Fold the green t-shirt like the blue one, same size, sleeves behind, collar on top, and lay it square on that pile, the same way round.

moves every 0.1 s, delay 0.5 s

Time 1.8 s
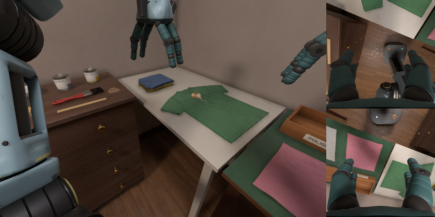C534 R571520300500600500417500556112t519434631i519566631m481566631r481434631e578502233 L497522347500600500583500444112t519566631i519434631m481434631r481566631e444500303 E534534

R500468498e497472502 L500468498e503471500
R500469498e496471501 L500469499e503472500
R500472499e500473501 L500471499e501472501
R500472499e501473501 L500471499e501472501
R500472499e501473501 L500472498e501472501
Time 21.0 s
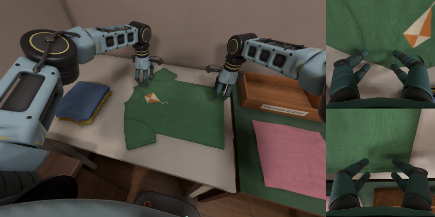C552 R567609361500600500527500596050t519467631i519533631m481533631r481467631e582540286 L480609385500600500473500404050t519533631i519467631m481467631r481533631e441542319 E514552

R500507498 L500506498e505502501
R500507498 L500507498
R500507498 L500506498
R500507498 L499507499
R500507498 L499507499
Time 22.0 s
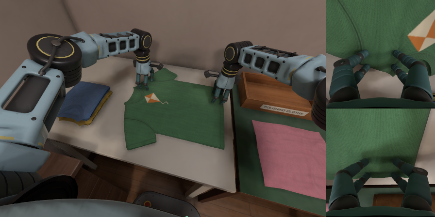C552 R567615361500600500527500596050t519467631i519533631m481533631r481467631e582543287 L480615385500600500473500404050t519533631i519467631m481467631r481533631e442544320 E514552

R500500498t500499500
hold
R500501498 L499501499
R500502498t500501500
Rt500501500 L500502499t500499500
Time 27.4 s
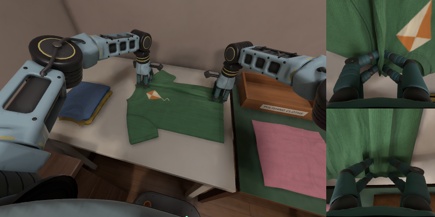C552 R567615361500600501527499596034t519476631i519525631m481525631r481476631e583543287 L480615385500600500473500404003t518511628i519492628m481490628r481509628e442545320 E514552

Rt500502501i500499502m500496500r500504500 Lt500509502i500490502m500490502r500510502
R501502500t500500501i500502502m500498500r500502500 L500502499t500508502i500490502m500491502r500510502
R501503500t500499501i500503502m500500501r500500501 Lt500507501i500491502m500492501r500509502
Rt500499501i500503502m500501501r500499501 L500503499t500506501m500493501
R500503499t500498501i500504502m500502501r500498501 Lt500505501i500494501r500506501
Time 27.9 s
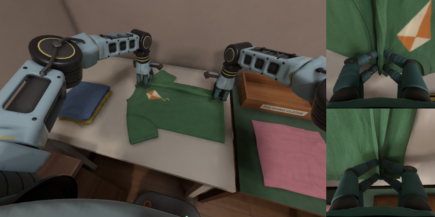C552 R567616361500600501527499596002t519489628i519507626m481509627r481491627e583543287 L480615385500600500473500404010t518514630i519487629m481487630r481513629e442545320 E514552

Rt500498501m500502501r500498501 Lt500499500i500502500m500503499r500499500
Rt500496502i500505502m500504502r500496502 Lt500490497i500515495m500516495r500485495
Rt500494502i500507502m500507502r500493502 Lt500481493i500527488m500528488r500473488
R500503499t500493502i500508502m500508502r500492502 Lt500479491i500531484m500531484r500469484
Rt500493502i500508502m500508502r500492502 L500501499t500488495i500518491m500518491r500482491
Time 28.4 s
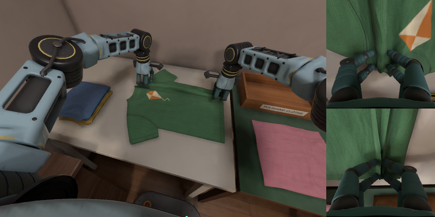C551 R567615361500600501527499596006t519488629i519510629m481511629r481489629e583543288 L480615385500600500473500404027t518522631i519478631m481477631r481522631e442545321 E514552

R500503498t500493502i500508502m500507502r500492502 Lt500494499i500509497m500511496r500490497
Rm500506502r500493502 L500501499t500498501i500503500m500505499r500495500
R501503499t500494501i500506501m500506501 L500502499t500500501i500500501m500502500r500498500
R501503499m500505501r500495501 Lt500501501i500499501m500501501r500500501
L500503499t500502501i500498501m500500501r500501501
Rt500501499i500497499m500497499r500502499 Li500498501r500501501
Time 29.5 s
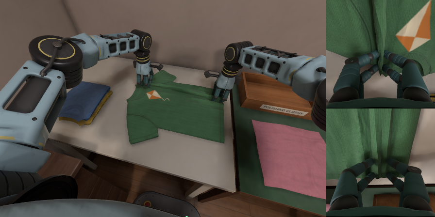C551 R567615361500600501527499596026t519479631i519521631m481521631r481480631e583543288 L480615385500600500473500404003t518511629i519491628m481490629r481509629e442545320 E514552

R500502499t500505499i500492498m500489496r500511496 L500503499t500506502i500493502r500507502
Rt500502500i500497500m500493498r500506498 Lt500505502i500494503m500495502r500507503
R500503499t500501500i500499500m500496499r500504499 L500503498t500505502
Rt500500501i500501501m500498500r500502500
Ri500501501r500502500 L499503499t500499499i500502499m500503499r500498499
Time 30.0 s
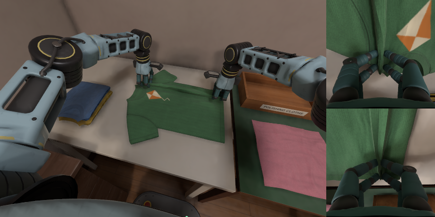C552 R567615361500600501527499596000t519490628i519507626m481509628r481492628e583543287 L480615385500600500473500404014t518515630i519485630m481485630r481514630e442545320 E514552

Rt500498501i500503502m500500501r500499501 Lt500489496i500515494m500516494r500485494
Rt500496502i500505503m500503502r500496502 Lt500483493i500525489m500526488r500475489
Rt500495502i500506502m500505502r500494502 L500502499t500483492i500525487m500526486r500475487
R500503499t500501502i500499502m500499502r500501502 Lt500482491i500526484m500528483r500472483
L501501499t500481490i500528481m500530480r500470480
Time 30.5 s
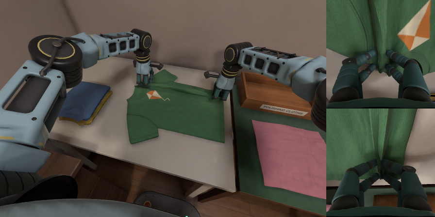C551 R567615361500600501527499596002t519490629i519508628m481510629r481491629e583543288 L480615385500600500473500404020t518518631i519482631m481482632r481518631e442544321 E514552

R500503499t500503501m500497501 L501502499t500480489i500529480m500531479
Rt500505500i500496500m500495500r500504500
Rt500505500i500495500m500495500r500505500
R500503498t500506500i500494500m500494500r500506500 L500502499
Rt500501499i500494499m500499499r500501499
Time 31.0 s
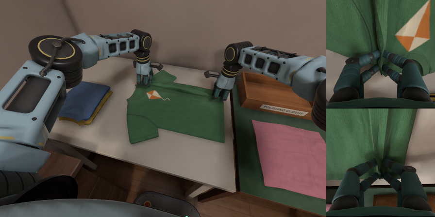C552 R567615361500600501527499596005t519489631i519510631m481511631r481489631e583543287 L480615385500600500473500404000t518509628i519493628m481491628r481508628e442545320 E514552

Rt500510495i500485493m500485493r500515493
Rt500521489i500471482m500470482r500529483
R500503499t500529482i500461470m500460470r500540471
Rr500540470
hold
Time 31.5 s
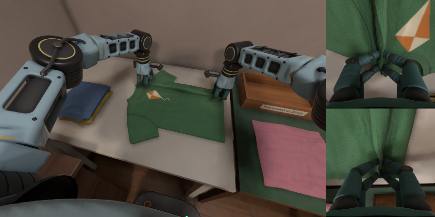C551 R567614361500600501527499596001t519491632i519509633m481510632r481490632e583543287 L480616385500600500473500404000t518509628i519493628m481491628r481508628e442545320 E514552

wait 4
R500502499
R500497499e498498501 L500497499e502498501
R500490499e498490501 L500489499e503490500
R500480498e499483501 L500479499e502482500
R500474498e499479500 L500473499e502478500
R500471497e499477501 L500471498e502476500
R500470498e498475501 L500470498e503475501
R501470498e497474501 L500470498e503473501
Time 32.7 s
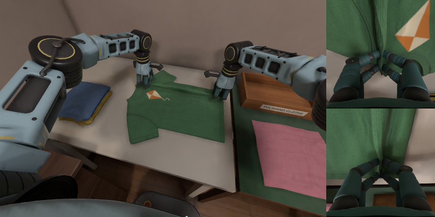C552 R567615361500600500527499596000t519492631i519508632m481508632r481492632e583543287 L480616385500600500473500404000t518509628i519493628m481492628r481508628e442545320 E514552

R501474498e497477501 L500474499e503476501
R500475498e497478501 L500475498e503478501
R500476498e497479502 L500475498e503479501
R500475498e497479502 L500475498e503478501
R500476498e497480502 L500476499e504479501
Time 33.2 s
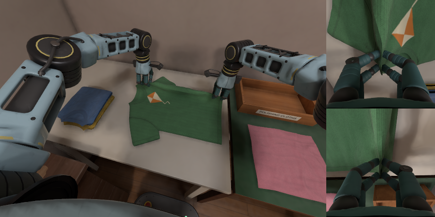C552 R567614361500600501527499596000t519492631i519508632m481508632r481492632e583542287 L480615385500600500473500404000t518509628i519493628m481492628r481508628e441544320 E514552

R500477498e497480502 L500477499e504480501
R500477498e497480502 L500477499e504479501
R500479499e497481502 L500479498e503480501
R500485498e497486502 L500485498e504484501
Re497493503
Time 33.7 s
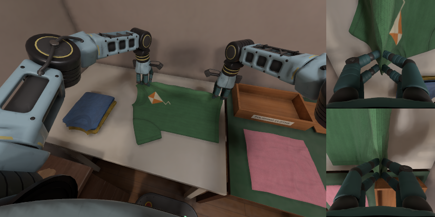C552 R567613360500600500527500596000t519492631i519508632m481508632r481492632e583542286 L480614384500600500473500404000t518509628i519493628m481492628r481508628e441544320 E514552

hold
hold
hold
hold
hold
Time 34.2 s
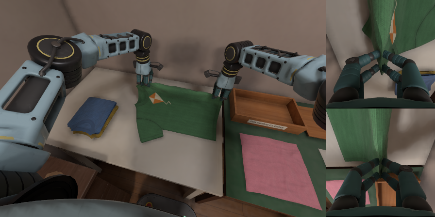C552 R567615360500600500527500596000t519492631i519508632m481508632r481492632e583543287 L480616384500600500473500404000t518509628i519493628m481492628r481508628e442545320 E514551

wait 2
R500495498501499500500 L500494498501500500500
R500491498502499500500 L500488498503500499500
R500486498504499500500 L500483499504500499500
R500482498505500499500 L500479499505500498500
R501479499506500498500 L500478500506500498500
R501476500506500498500 L501475501506500498500
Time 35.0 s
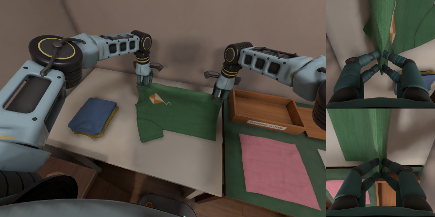C552 R567615360500600500527499596000t519492631i519508632m481508632r481492632e583543286 L480616384500600500473500404000t518509628i519493628m481492628r481508628e442544320 E514552

R501473502507500498500 L501473502507500498500
R502471502507500498500 L501471502507500498500
R502469503508500498500e503481493 L501469502508500498500
R502467503508500498500 L501467503509500498500
R502465504509500498500 L501465504509500497500
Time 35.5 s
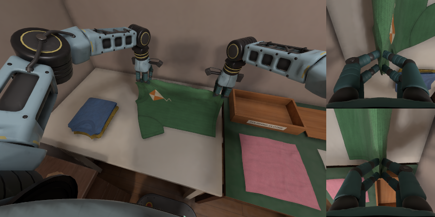C552 R567609361502600507526493596000t519492631i519508632m481509632r481492631e587537284 L480609385502600507473507404000t518509628i519493628m481492628r481508628e437539318 E514552

R502464505509500498500 L502464505509500497500
R502464506510500497500 L502464506509500497500e495485494
R502463507510500497500 L502463507510500497500
R502463507510500497500 L502462507510500497500
R503462507510500497500 L502462507510500497500
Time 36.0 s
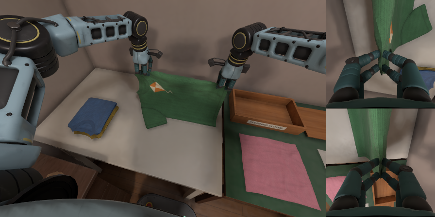C552 R568596363505598518526481595000t519492631i519508632m481509632r481492631e589529281 L481596387505598518473519406000t518509628i519493628m481491628r481508628e432533316 E514552

R503463507510500497500i500461470e497485493 L503463508510500497500
R503463508510500497500r500539471 L503463508510500498500
R503464508510500497500 L503464509510500498500r500470480
R503465509510500497500 L503465508510500498500e502488495
R503467508509500498500 L503467508509500497500
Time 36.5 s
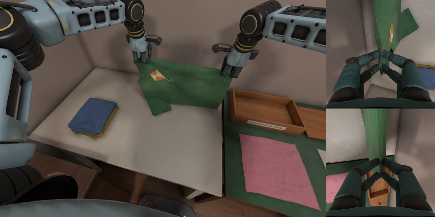C552 R569581366508595531525468591000t519492631i519508632m481509632r481492631e590523277 L482582391509595531474532409000t518509628i519493628m481491629r481508628e429527313 E514552

R503469508509500498500 L503469508509500498500
R503471507508500498500 L502471508508500498500
R502473507507500498500 L502473507508500498500
R502476506507500498500 L502475506507500498500
R502478506506500498500 L502478505506500498500
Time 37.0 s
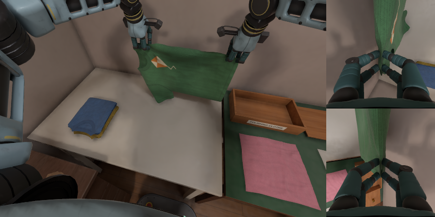C552 R570567371512589544523455586000t519492631i519508632m481509632r481492631e590517274 L483567395512589543476545414000t518509628i519493628m481491629r481508628e428523311 E514552

R502481505506500498500e494495500 L502480505506500498500
R502484504 L502484504505500499500
R501489502503500499500 L501489502
L501494500
hold
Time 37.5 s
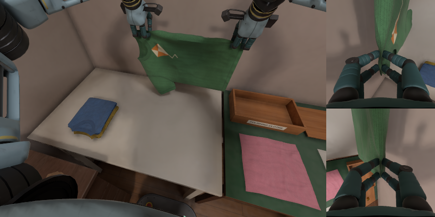C552 R571556374514584552522446581000t519492631i519508632m481509632r481492631e589514273 L484556399515584552477554419000t518509628i519492628m481491629r481508628e428520310 E514552

hold
hold
hold
hold
R501499497 L500499498
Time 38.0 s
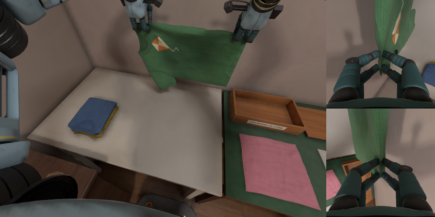C552 R571552376515582555521443579000t519492631i519508632m481509632r481492631e587513272 L485552400516582555478558421000t518509628i519492628m481491629r481508628e429519310 E514552

L500499497
hold
R500499497
hold
R500499498
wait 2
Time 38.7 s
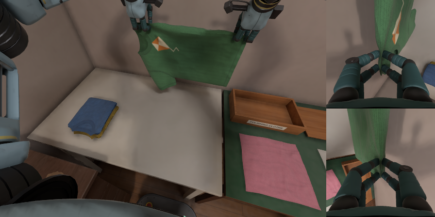C552 R572552376515582555521443579000t519492631i519508632m481509632r481492631e588513272 L485552400516582555478558421000t518509628i519492628m481491629r481508628e429519310 E514552

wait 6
R500500498
R499505495499501501500 L499504495499500500500
R498510492 L498509492498500500500
R497515488498501501500 L496515488497500500500
R496517485497500501500 L496517485497500501500e491501498
R495519481497500501500 L495519482497500501500e488500496
R495520479496500501500 L495519479497500501500
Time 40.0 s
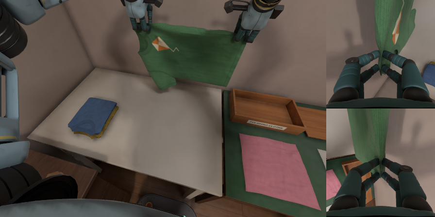C552 R571552375515582555521443579000t519492631i519508632m481509632r481492631e588513272 L485552400516582555478558421000t518509628i519492628m481491629r481508628e429519310 E514552

R495521476496500501500 L493520475496500501500
R494521473496500502500 L493520473496500501500
R492521470495500502500e510497490 L492521471495500501500
R492521468495500502500e509496490 L492522469495500501500
R491522468495500501500 L491523468495500502500
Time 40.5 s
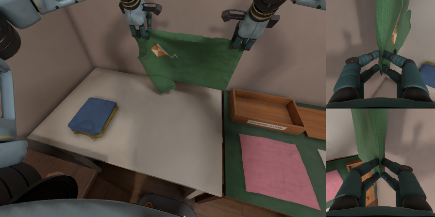C552 R570559370515584552523446581000t519492631i519508632m481509632r481492631e591512270 L483559395515584552477554419000t518509628i519492628m481491629r481508628e424520308 E514552

R492524468495500501500 L491524468495500502500
R492525469495500501500e513507495 L491525468495500502500
R492526469495500502500e514511497 L492526469495500501500
R492527470495500502500 L492526470495500501500
R493526470495500502500 L493525471495500501500e488505494
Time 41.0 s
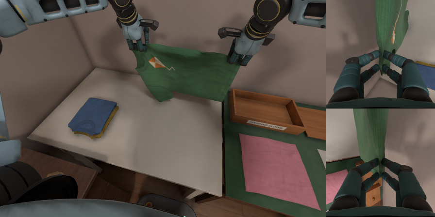C552 R567568360513587547524451584000t519492631i519508632m481509632r481492631e596511265 L480568384514587548477550416000t518509628i519492628m481491629r481508628e415521305 E514552

R493525471495500501500 L492525472495500501500
R493524473495500501500 L493524472495500501500
R493524475496500501500 L493524474495500501500e488515498
R494523477496500501500 L494522476496500501500
R495521478496500501500 L494521479496500501500
